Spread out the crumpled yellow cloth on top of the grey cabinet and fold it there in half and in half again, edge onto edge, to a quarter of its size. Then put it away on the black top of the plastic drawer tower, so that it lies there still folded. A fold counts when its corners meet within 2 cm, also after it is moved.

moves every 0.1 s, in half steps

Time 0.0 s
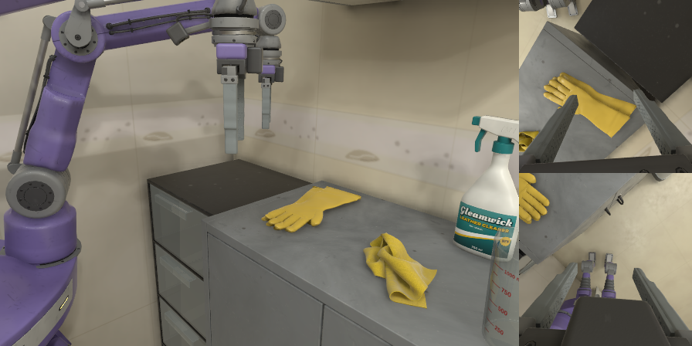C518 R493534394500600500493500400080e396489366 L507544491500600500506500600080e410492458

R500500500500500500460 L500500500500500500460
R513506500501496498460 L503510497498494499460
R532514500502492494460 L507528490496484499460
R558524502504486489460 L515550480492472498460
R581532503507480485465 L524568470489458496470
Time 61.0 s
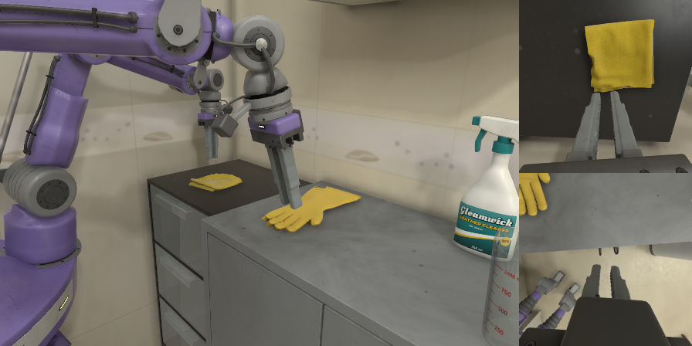C518 R515557390524597509553495415014e398490365 L463582550502600494438497421014e406493472

L471490512518502504500
L486496506
hold
hold
hold
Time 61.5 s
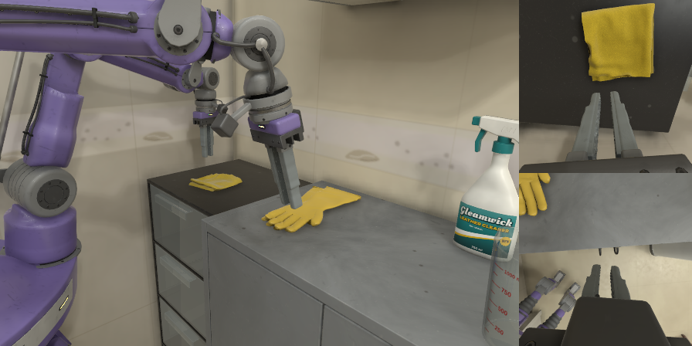C518 R515557390524597509553495415014e398490365 L460581551500600500438500422014e404492468

L488490492500500500540
L472476481500500500540
L457462470500500500540
L445454462500500500540
L435448459500500500540
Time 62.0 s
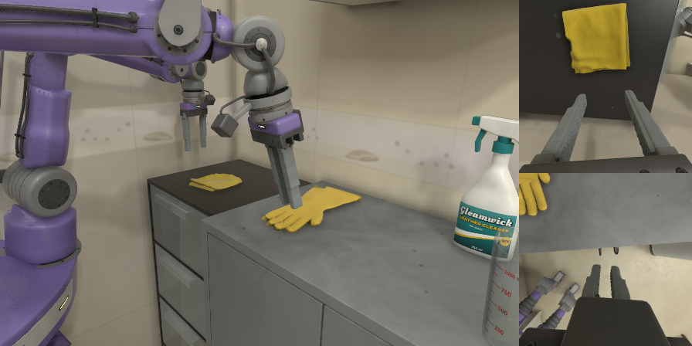C518 R515557390524597509553495415014e398490365 L450572544501600500438500422062e397489459

L434448456
L436448457
L439450460
L448458467
L457466472
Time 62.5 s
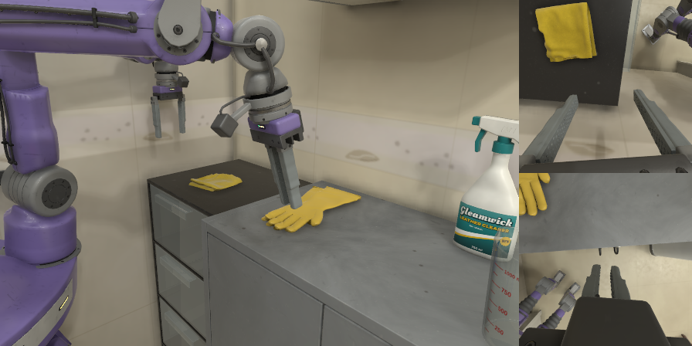C518 R515557390524597509553495415014e398490365 L434559533501600500438501422080e387487442

L469476480
L479484487
L490492493
hold
hold
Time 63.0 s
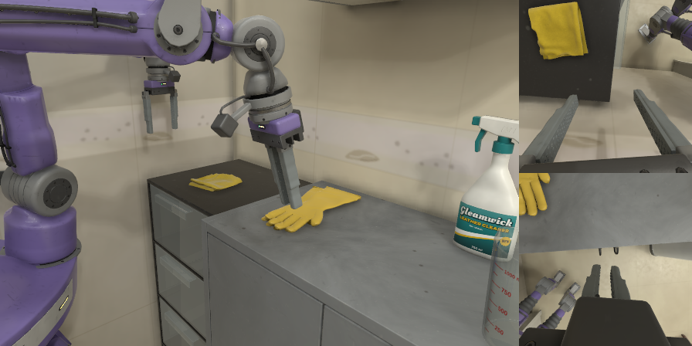C518 R515557390524597509553495415014e398490365 L430556531500600500438500422080e385488437

hold
hold
hold
hold
hold
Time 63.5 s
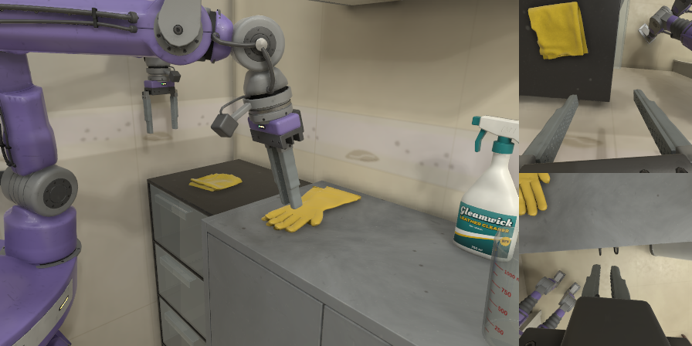C518 R515557390524597509553495415014e398490365 L430556531500600500438500422080e385488437

hold
hold
hold
hold
hold
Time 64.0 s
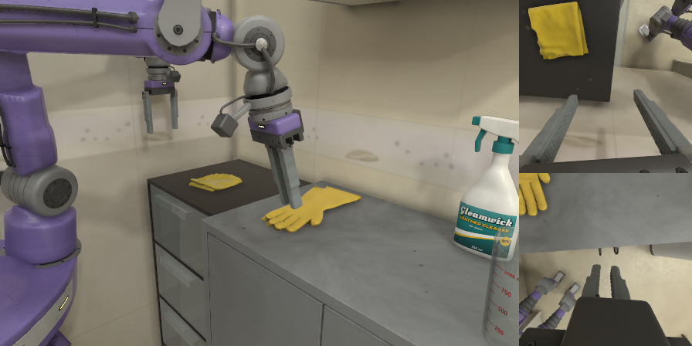C518 R515557390524597509553495415014e398490365 L430556531500600500438500422080e385488437

hold
hold
hold
hold
hold
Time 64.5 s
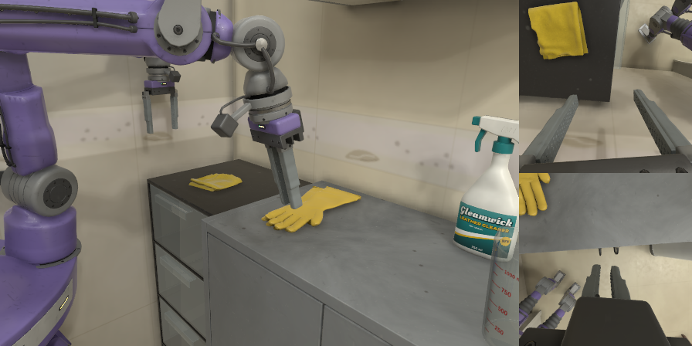C518 R515557390524597509553495415014e398490365 L430556531500600500438500422080e385488437

done
